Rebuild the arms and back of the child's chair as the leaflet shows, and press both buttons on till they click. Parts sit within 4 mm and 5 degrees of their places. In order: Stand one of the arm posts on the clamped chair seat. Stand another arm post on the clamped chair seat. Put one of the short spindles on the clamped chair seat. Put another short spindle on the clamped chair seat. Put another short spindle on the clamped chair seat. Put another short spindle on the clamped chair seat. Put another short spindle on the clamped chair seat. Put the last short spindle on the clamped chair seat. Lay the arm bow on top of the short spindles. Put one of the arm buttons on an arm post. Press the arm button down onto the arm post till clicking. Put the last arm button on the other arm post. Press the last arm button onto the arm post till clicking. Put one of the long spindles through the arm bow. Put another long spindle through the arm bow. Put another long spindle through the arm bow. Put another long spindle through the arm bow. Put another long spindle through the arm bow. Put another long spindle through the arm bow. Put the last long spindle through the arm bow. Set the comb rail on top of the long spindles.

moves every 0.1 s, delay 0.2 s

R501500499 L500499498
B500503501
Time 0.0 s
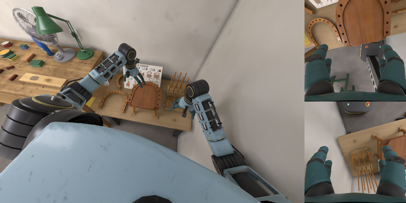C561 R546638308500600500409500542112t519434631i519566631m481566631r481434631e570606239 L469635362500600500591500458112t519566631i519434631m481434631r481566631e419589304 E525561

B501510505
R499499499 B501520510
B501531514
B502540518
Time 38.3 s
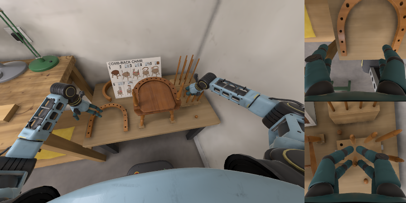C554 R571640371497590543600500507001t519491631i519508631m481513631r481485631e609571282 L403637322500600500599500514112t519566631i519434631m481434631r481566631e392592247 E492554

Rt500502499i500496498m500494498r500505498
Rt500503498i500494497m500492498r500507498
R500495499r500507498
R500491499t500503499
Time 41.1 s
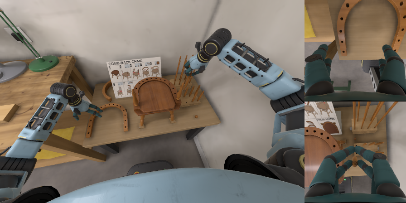C554 R550587365495590544599500513000t519492631i519505631m481512631r481486631e606558290 L403637322500600500599500514112t519566631i519434631m481434631r481566631e392592247 E492554

R436476481500495500500e465492528
R435479481500495500500
R434480480500495500500
R434481480500495500500i500497498
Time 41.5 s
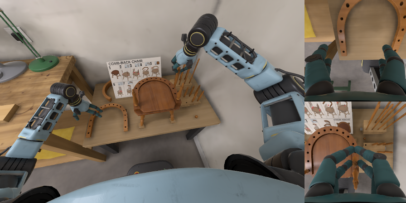C554 R530578360493590543598500518000t519492631i519505631m481512631r481486631e595556299 L403637322500600500599500514112t519566631i519434631m481434631r481566631e392592246 E492554

R434482480500495500500
R435482480500495500500
R435482480500495501500e448486516
R434482480500495501500e448485512
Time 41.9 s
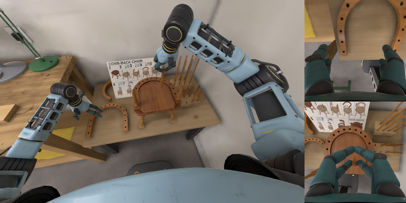C554 R508573354491590542597499523000t519493631i519506631m481512631r481486631e579554307 L403637322500600500599500514112t519566631i519434631m481434631r481566631e393592246 E492554

R435489480500494501500e447486509
R436500481500494501500
R445517483501495501500
R459534487
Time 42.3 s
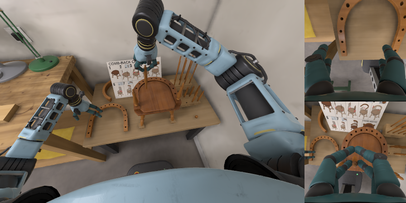C554 R486568348488590541596499529000t519493631i519506630m481512631r481486631e562549310 L403637322500600500599500514112t519566631i519434631m481434631r481566631e393592247 E492554

R475542491501498501500
R489539495
R497528498
R500515499
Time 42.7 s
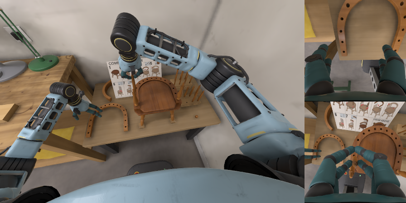C554 R476578344487590542595499532000t519493631i519506630m481512631r481486631e555552310 L404637322500600500599500514112t519566631i519434631m481434631r481566631e393592247 E492554

hold
hold
hold
hold
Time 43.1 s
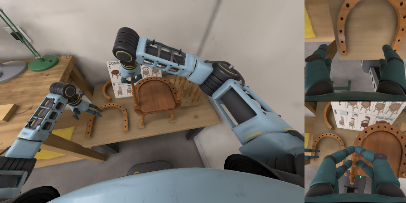C554 R475583344486590542595500532000t519493631i519506630m481512631r481486631e555556310 L403637322500600500599500514112t519566631i519434631m481434631r481566631e393592247 E492554

hold
hold
R503499499
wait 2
R502500499
hold
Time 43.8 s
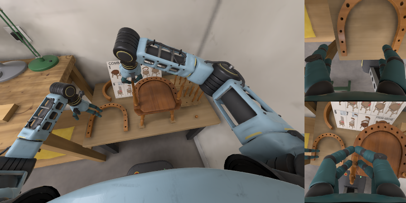C554 R475583344486590542595500532000t519493631i519506630m481512631r481486631e555556310 L403637322500600500599500514112t519566631i519434631m481434631r481566631e393592247 E492554

hold
R501504499
R502508498
R502513498
R501515498
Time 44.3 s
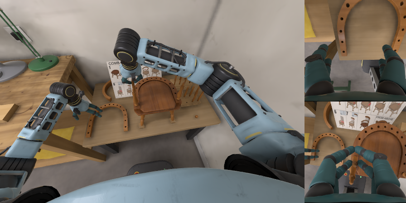C554 R475585344486590542595500532000t519493631i519506630m481512631r481486631e555556310 L403637322500600500599500514112t519566631i519434631m481434631r481566631e393592247 E492554

R500516499e501505499
R500515499
R500511499
hold
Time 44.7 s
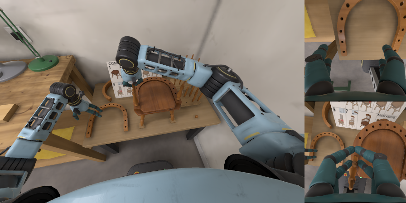C554 R475590344486590542595500532000t519493631i519506630m481512631r481486631e556559309 L403637322500600500599500514112t519566631i519434631m481434631r481566631e393592247 E492554

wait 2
Rt500501499
Rt500498500i500501500m500498499r500503499
Rt500491501i500510501m500504500r500498500
Rt500487501i500515501m500508500r500494500
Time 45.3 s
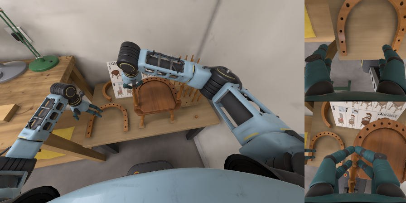C554 R475592344486590542595500532000t519492630i519506630m481512631r481486631e556560309 L403637322500600500599500514112t519566631i519434631m481434631r481566631e393592247 E492554

Rm500508499r500494500
Rm500506500r500495500
Rm500503500
Rm500501500r500499500
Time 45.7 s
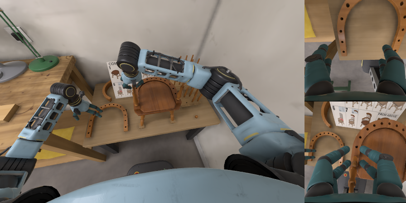C554 R475592344486590542595500532024t519480631i519519631m481519631r481481631e556560309 L403637322500600500599500514112t519566631i519434631m481434631r481566631e393592247 E492554

Rt500501500i500500499
hold
R501497499
R501489499
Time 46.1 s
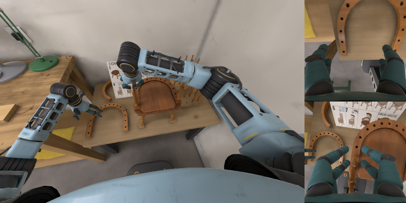C554 R475592344486590542595500532024t519480631i519520631m481520631r481480631e556560309 L403637322500600500599500514112t519566631i519434631m481434631r481566631e393592246 E492554

R503479499
R509468501
R519463504500501500500
R535475509500502500500
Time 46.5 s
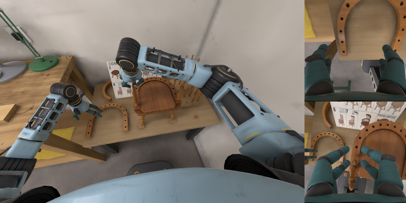C554 R476587344486590542595500532024t519480631i519520631m481520631r481480631e556557310 L403637322500600500599500514112t519566631i519434631m481434631r481566631e393592246 E492554

R550494512500503500500e539500498
R560510515500504500500e550507494
R565518516499505500500e553509490
R565520516499505499500
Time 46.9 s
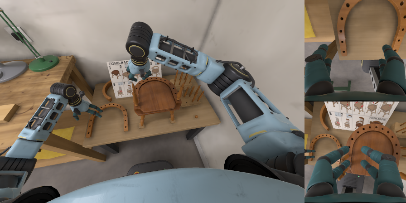C554 R489582348487590542596500529024t519480631i519520631m481520631r481480631e567556309 L404637322500600500599500514112t519566631i519434631m481434631r481566631e393592247 E492554

R566520516500505499500
R565519516500504499500
R566519516500504500500
R565520516500504500500
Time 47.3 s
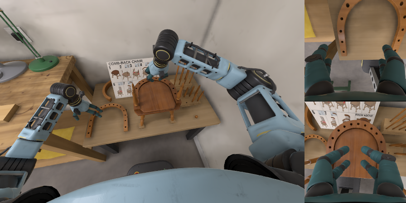C554 R510589353489590543597500524024t519480631i519520631m481520631r481480631e585560304 L403637322500600500599500514112t519566631i519434631m481434631r481566631e393592246 E492554

R565520516500505500500e542503473
R565520516500505499500e538499473
R565519516500505499500
R565519516500504500500
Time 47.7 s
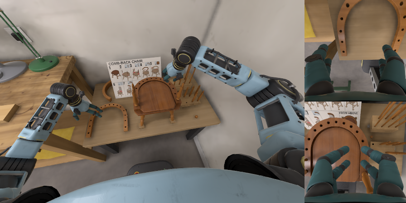C554 R531595359491590543598500520024t519480631i519520631m481520631r481480631e599562295 L403637322500600500599500514112t519566631i519434631m481434631r481566631e392592246 E492554

R565519516500504500500
R565519516500505500500
R565520516500505500500
R564522516500505499500
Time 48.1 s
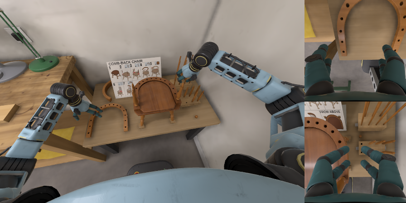C554 R552602365493590543599501515024t519480631i519520631m481520631r481480631e609561286 L403637322500600500599500514112t519566631i519434631m481434631r481566631e392592247 E492554

R562526515500504499500
R556533514500504499500
R549542512501503500500
R537549508501503500500e501507497
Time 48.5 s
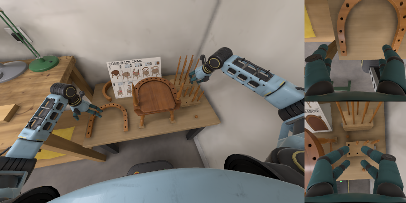C554 R573610370495590543599500510024t519480631i519520631m481520631r481480631e613562280 L403637322500600500599500514112t519566631i519434631m481434631r481566631e392592247 E492554

R525552505
R513545502
R505535500
R501521499
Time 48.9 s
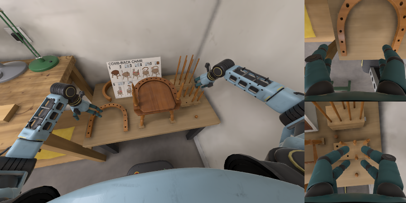C554 R583626373496590543600500508024t519480631i519520631m481520631r481480631e613564279 L403637322500600500599500514112t519566631i519434631m481434631r481566631e392592247 E492554

hold
hold
hold
hold
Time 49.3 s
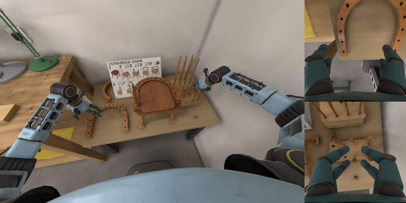C554 R583632373496590543600500508024t519480631i519520631m481520631r481480631e613566279 L403637322500600500599500514112t519566631i519434631m481434631r481566631e392592247 E492554

hold
R499499499
R498499499
hold
R498499499
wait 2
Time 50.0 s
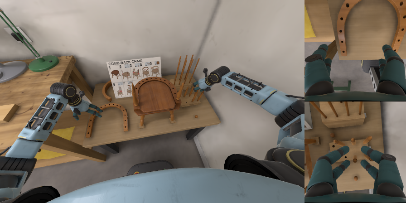C554 R583632373497590543600500508024t519480631i519520631m481520631r481480631e613566279 L403637322500600500599500514112t519566631i519434631m481434631r481566631e392592247 E492554

hold
R500508499
R500517500
R500524500
R500524499
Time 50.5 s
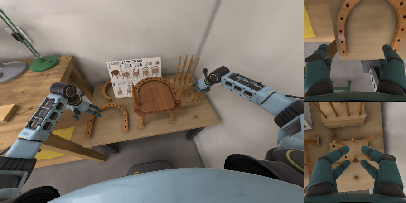C554 R583634373496590543600500508024t519480631i519520631m481520631r481480631e612567280 L403637322500600500599500514112t519566631i519434631m481434631r481566631e392592247 E492554

R500517499
hold
hold
Rt500506500i500496501m500495500r500505500
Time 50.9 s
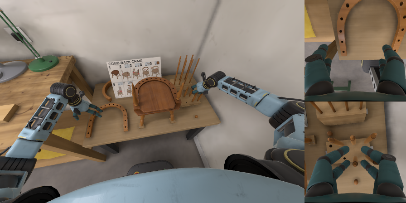C554 R583640373496590543600500508024t519480631i519520631m481520631r481480631e611569280 L403637322500600500599500514112t519566631i519434631m481434631r481566631e392592247 E492554

hold
Rt500506499
Rt500506500i500495500m500495500r500505500
Rt500505500i500494500m500495500r500505500
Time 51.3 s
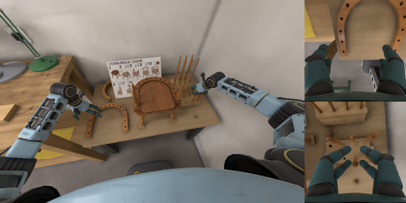C554 R583641373497590543600500508015t519486631i519517631m481516631r481484631e611569280 L403637322500600500599500514112t519566631i519434631m481434631r481566631e392592247 E492554

Rt500505500i500494500m500495500r500505500
Rt500505500i500494500m500499500r500501500
Rt500505500i500494500m500501500r500499500
Rt500504500i500494500
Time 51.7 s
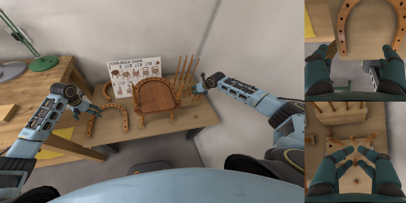C554 R583640373497590543600500508003t519492631i519511631m481514632r481487632e611569280 L403637322500600500599500514112t519566631i519434631m481434631r481566631e392592247 E492554

Rt500501499i500498499m500496499r500504499
R500499499t500502498i500495497m500493497r500507497
R500495499i500496497m500493498r500507498
R500491499t500504499i500495498m500493498r500507498
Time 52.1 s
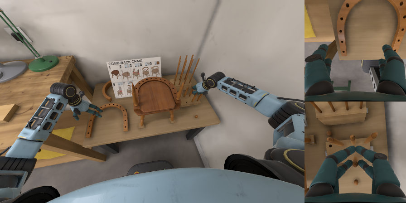C554 R583640373497590543600500508000t519494631i519508631m481513631r481487631e611569280 L403637322500600500599500514112t519566631i519434631m481434631r481566631e392592247 E492554

R500486499
R499483499t500503499
R500481499
R500480499
